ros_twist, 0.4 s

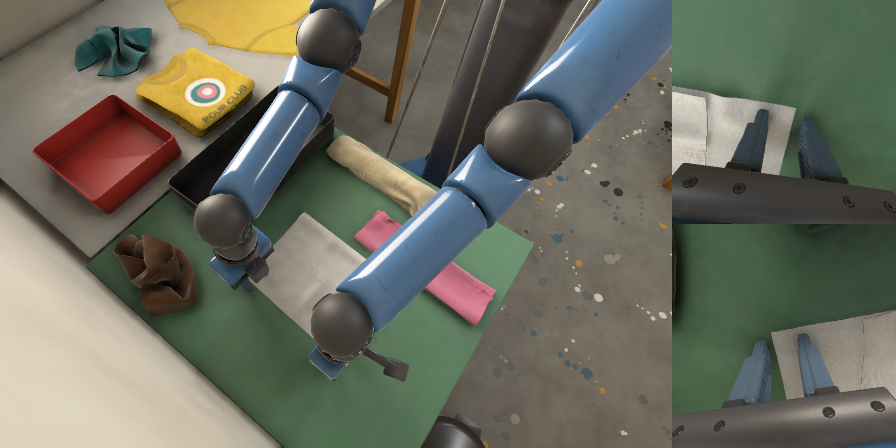R 652 -114 813, -1 0 -100, -100 5 1, 31. L 664 100 813, -2 0 -100, 100 -3 -2, 34. Base. Camera 763 158 1503, -38 -28 -88, -60 80 1

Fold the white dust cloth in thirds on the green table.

right_twist: {linear: {x: -0.010, y: 0.002, z: 0.000}, angular: {x: 0.00, y: 0.01, z: 0.00}}
right_gripper: {position: 0.023}
left_twist: {linear: {x: -0.009, y: 0.001, z: 0.000}, angular: {x: 0.00, y: 0.00, z: 0.00}}
left_gripper: {position: 0.027}
cmd_vel: {linear: {x: 0.000, y: 0.000}, angular: {z: 0.000}}
